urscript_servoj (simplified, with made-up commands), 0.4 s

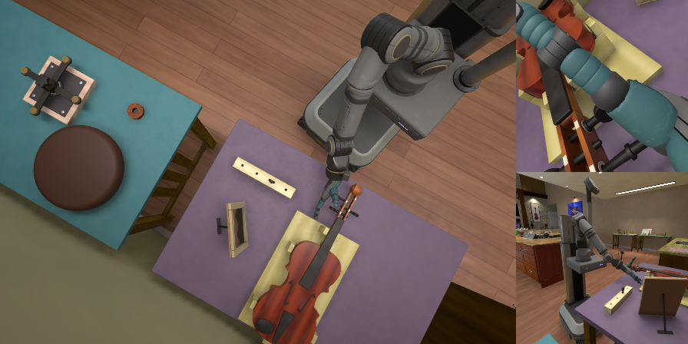R joints 40 43 42 119 112 21 -59, 532 135 70, 17 95 -27, 80 -29 -52, 81, tips 104 6 29, 23 120 81, 4 129 86. Torso joints 427. Base. Camera 679 -85 1108, -6 -5 -100, -67 74 0
servoj([0.7024, 0.7505, 0.7315, 2.0687, 1.9592, 0.3745, -1.0296])
rq_move(0)
set_thumb([0.104, 0.006, 0.029])
set_index([0.023, 0.120, 0.081])
set_middle([0.004, 0.129, 0.086])
set_torso([0.427])
set_base([0.000, 0.000, 0.0000])

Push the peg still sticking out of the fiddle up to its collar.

servoj([0.6461, 0.7198, 0.7198, 2.0841, 2.0851, 0.3739, -1.1061])
set_base([0.000, 0.000, 0.0005])
